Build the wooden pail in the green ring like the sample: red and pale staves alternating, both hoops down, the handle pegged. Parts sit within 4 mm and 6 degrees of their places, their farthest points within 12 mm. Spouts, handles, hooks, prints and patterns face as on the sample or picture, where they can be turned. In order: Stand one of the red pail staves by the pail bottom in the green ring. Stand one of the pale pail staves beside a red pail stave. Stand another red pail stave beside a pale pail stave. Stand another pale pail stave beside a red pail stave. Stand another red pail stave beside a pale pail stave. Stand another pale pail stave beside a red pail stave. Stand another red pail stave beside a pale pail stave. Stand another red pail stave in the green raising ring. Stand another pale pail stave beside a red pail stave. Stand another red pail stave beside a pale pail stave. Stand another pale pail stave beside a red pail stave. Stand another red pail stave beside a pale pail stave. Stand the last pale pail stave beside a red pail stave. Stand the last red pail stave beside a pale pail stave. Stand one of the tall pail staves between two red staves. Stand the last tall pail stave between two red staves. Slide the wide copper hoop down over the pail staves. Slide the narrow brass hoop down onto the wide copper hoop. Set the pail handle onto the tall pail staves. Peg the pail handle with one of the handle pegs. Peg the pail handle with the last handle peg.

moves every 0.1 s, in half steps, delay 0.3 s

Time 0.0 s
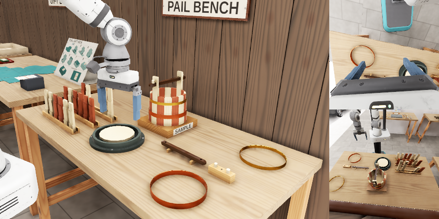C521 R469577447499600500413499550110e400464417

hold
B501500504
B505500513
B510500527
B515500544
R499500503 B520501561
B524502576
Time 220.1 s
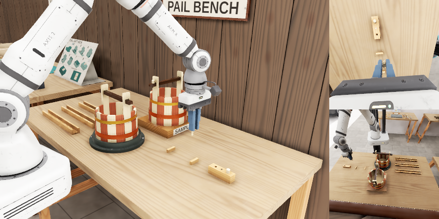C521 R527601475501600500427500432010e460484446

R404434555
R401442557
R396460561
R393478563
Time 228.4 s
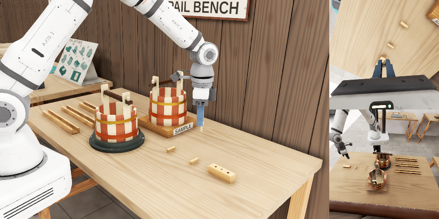C521 R529594475500600500520500598011e460484444

R405458574501520502500
R403458575501518502500
R403458575501518502500
R402458573500518500500
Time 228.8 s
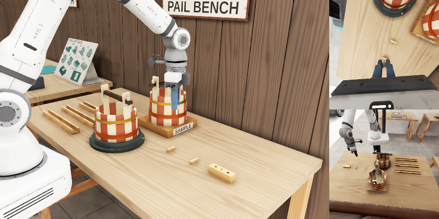C521 R508585490500600500533500594011e445476448

R405458574500518500500
R405458574501520502500
R405458574501520502500
R403458575501518502500
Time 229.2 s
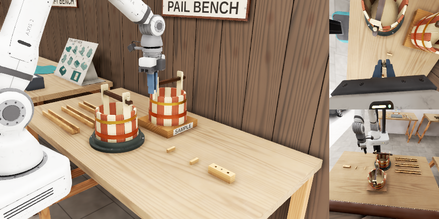C521 R488576505500600499545500589011e432471449

R403456575501518502500
R403458575501518502500
R405458574501518502500
R405458574500518500500
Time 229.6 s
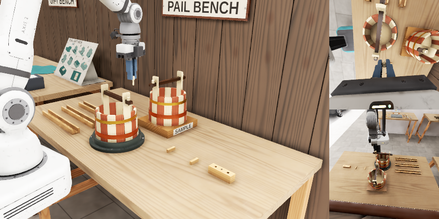C521 R468567520500600499557500582011e423469450

R409464569502518499500
R419476562503516501500
R439508546501512502500
R462542530501508502500
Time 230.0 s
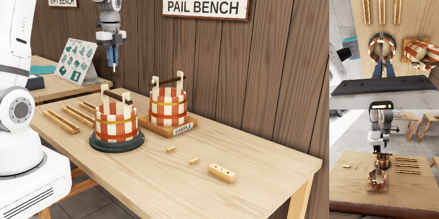C521 R448559535500600499567500574011e416468454

R484580516
R495598503
R500586500500500500500
R500558500
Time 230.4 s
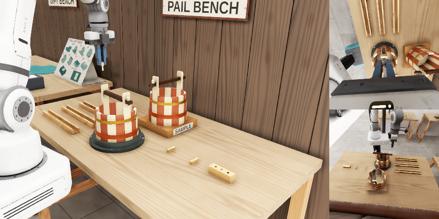C521 R437563544500600500573500568011e413470459

R500528500
hold
hold
hold
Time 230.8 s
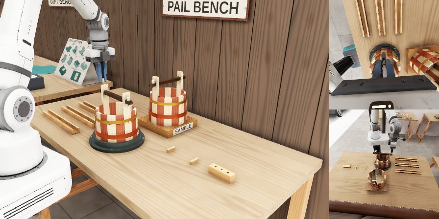C521 R436578544500600500573500568011e415473466

R499508498
R499516498
R499522498
R500522500
R500524500
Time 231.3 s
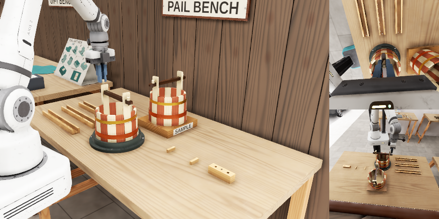C521 R437579544500600500573500568011e415474467

R500528500
R500532500
R500534500
R499526498
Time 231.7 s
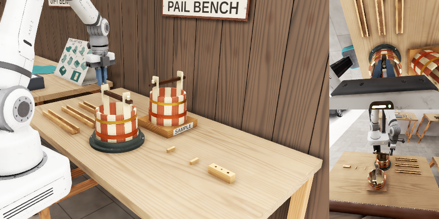C521 R436583544500600500573500568011e415474468

hold
hold
R500514500
R500512500
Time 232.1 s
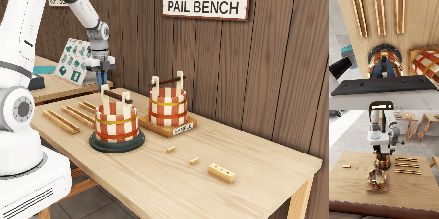C521 R436587544500600500573500568011e416475470

R500506500
R500500500498500501514
hold
hold
hold
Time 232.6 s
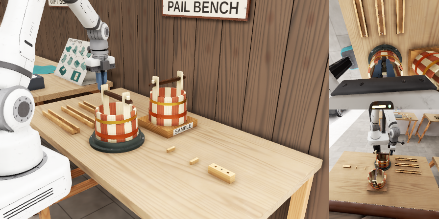C521 R436587544500600500573500568011e416475470

R500494500
R500474500
R498450501500500500540
R490422507500500500540
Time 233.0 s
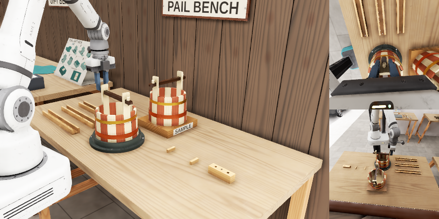C521 R436587544500600499573501568025e416476470

R483404514500500500540
R481414515500500500533
R486438512
R493470507
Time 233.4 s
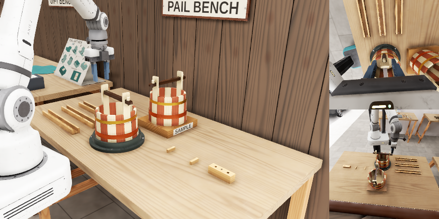C521 R435575545500600499573501568047e414473466

hold
hold
hold
hold
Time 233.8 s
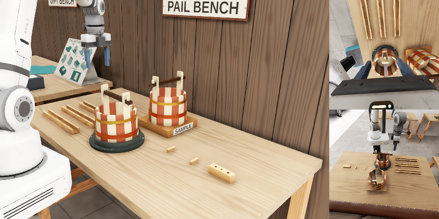C521 R433564547500600499573501568075e412472463

hold
hold
hold
hold
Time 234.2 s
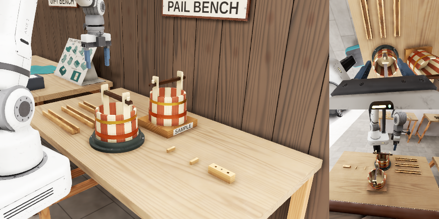C521 R433564547500600499573501568075e412472463

hold
hold
hold
hold
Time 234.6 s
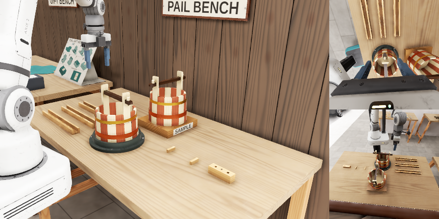C521 R433564547500600499573501568075e412472463

done
